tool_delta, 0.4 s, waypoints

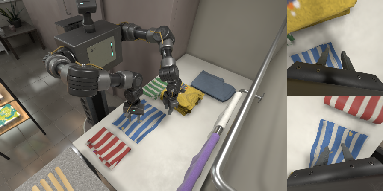R -26 740 519, 1 100 -7, -99 2 13, 39. L 186 750 606, 0 100 -2, 29 -1 -96, 39. Base. Camera 1649, 3 72 70, 100 -4 0

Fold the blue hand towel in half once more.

R418510497502504454503 L490485504499499546503 B500500500
